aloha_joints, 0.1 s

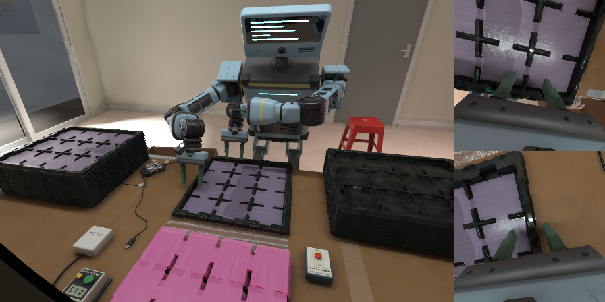R joints 89 46 -55 100 56 -88 -137, 597 -283 38, 32 1 -95, 1 -100 -1, 56. L joints 119 -15 -96 91 74 -88 104, 384 -165 51, 21 -1 -98, -3 -100 0, 56. Torso joints 313. Camera 1316 62 560, -86 -24 -45, -25 97 -3
[2.084, -0.254, -1.673, 1.582, 1.298, -1.536, 1.822, 0.51, 1.557, 0.809, -0.960, 1.744, 0.984, -1.541, -2.398, 0.51, 0.313]

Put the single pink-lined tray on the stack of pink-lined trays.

[2.084, -0.254, -1.673, 1.582, 1.298, -1.536, 1.822, 0.51, 1.552, 0.807, -0.964, 1.731, 0.981, -1.526, -2.414, 0.51, 0.313]
